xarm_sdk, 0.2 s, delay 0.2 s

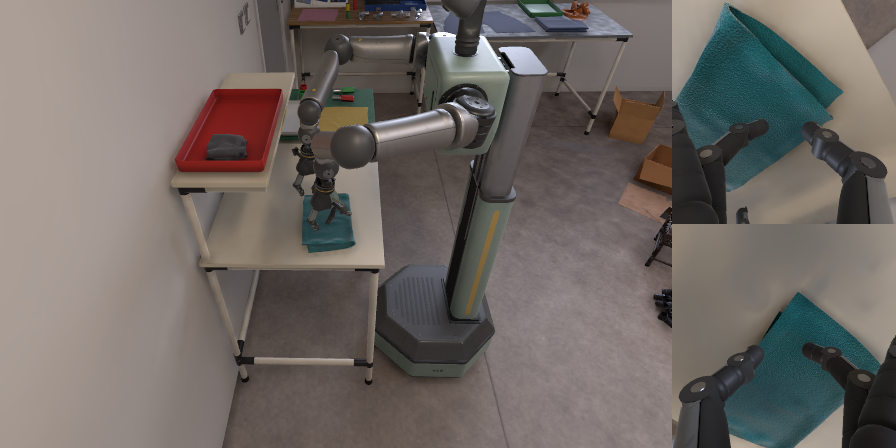R 533 -17 72, 9 -2 -100, -72 -69 -5, 36, tips 0 -29 145, 23 101 130, 0 25 146, -23 103 129. L 469 174 75, 9 -3 -100, 72 69 4, 31, tips 0 26 145, 23 -99 133, 0 -22 146, -23 -98 133. Base. Camera 366 1243 1039, 4 -74 -67, -100 -3 -2
right.set_servo_cartesian([533.4, -16.8, 72.3, -177.2, -4.2, -46.5])
right.set_gripper_position(245)
right.move_thumb(0.0, -28.7, 144.9)
right.move_index(23.0, 101.5, 130.3)
right.move_middle(0.0, 25.3, 146.4)
right.move_ring(-23.0, 102.7, 129.0)
left.set_servo_cartesian([468.6, 173.7, 74.8, 177.4, 4.7, 133.3])
left.set_gripper_position(210)
left.move_thumb(0.0, 26.4, 144.6)
left.move_index(23.0, -98.6, 132.7)
left.move_middle(0.0, -22.3, 145.6)
left.move_ring(-23.0, -98.4, 132.9)
base.move(0.0, 0.0, 0.0)

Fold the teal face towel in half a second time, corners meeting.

right.set_servo_cartesian([540.8, -41.1, 62.3, -180.0, -0.7, -78.1])
right.set_gripper_position(246)
right.move_thumb(0.0, -28.6, 145.0)
right.move_index(23.0, 103.5, 129.1)
right.move_middle(0.0, 26.1, 146.3)
right.move_ring(-23.0, 103.0, 129.5)
left.set_servo_cartesian([517.8, 184.3, 63.0, 182.1, 0.6, 101.0])
left.set_gripper_position(221)
left.move_thumb(0.0, 26.0, 144.9)
left.move_index(23.0, -102.6, 129.1)
left.move_middle(0.0, -24.6, 146.8)
left.move_ring(-23.0, -102.9, 128.5)
base.move(-0.1, 0.1, 0.0)
